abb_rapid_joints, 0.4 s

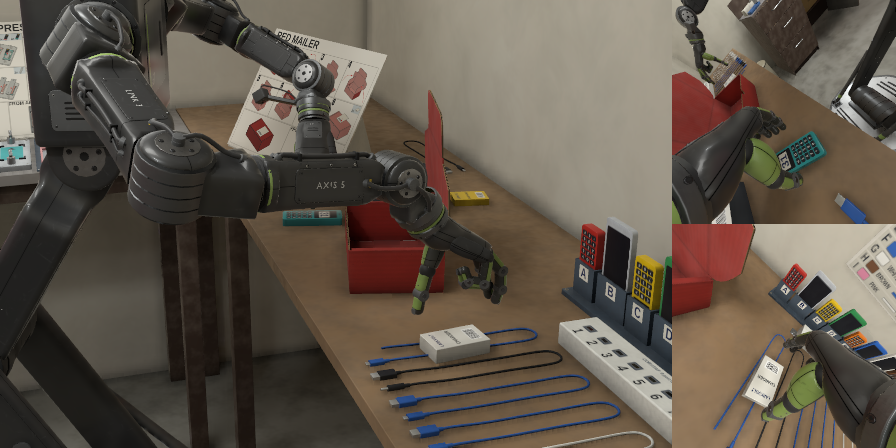R joints 53 60 -65 90 67 -46 9, 544 -316 879, -1 0 -100, 93 36 0, 96, tips 15 -11 123, 24 105 125, 6 106 125, -10 40 66, -21 39 59. L joints 50 70 -76 115 100 -51 -60, 332 218 856, 0 0 -100, 0 100 0, 75, tips 15 -2 124, 21 -92 125, 4 -92 125, -12 -93 122, -28 -94 107. Torso joints 457. Base. Camera 356 -1595 1471, 2 94 -35, 100 -2 -1
T_ROB_R: MoveAbsJ [53.1,59.9,-64.5,90.4,67.3,-46.3,8.8], vmax, fine, tool0;
T_ROB_R: g_MoveTo 96.0;
T_ROB_R: Set_thumb [14.7,-11.2,123.0];
T_ROB_R: Set_index [23.5,104.7,124.5];
T_ROB_R: Set_middle [6.2,105.7,125.1];
T_ROB_R: Set_ring [-9.8,40.3,65.9];
T_ROB_R: Set_little [-21.0,39.1,59.3];
T_ROB_L: MoveAbsJ [49.7,70.5,-75.6,115.2,100.3,-50.6,-59.6], vmax, fine, tool0;
T_ROB_L: g_MoveTo 75.3;
T_ROB_L: Set_thumb [14.7,-1.8,124.4];
T_ROB_L: Set_index [21.1,-91.9,125.3];
T_ROB_L: Set_middle [4.0,-92.3,125.2];
T_ROB_L: Set_ring [-12.3,-93.3,121.7];
T_ROB_L: Set_little [-27.9,-93.7,107.5];
Set_torso [457.4];
Set_base [0.0,0.0,0.0];

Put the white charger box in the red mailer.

T_ROB_R: MoveAbsJ [49.1,57.1,-65.8,86.4,63.4,-41.3,10.6], vmax, fine, tool0;
T_ROB_R: Set_thumb [14.6,-11.0,122.8];
T_ROB_R: Set_index [23.5,104.6,125.4];
T_ROB_R: Set_middle [6.2,105.1,125.2];
T_ROB_R: Set_ring [-9.8,40.4,65.4];
T_ROB_R: Set_little [-21.6,38.9,59.3];
T_ROB_L: MoveAbsJ [48.1,68.8,-80.6,111.7,98.4,-43.9,-60.8], vmax, fine, tool0;
T_ROB_L: g_MoveTo 63.8;
T_ROB_L: Set_thumb [15.0,-9.3,124.6];
T_ROB_L: Set_index [21.1,-83.1,125.3];
T_ROB_L: Set_middle [4.0,-83.5,125.2];
T_ROB_L: Set_ring [-12.3,-84.3,121.7];
T_ROB_L: Set_little [-27.7,-84.5,109.0];
Set_torso [456.2];
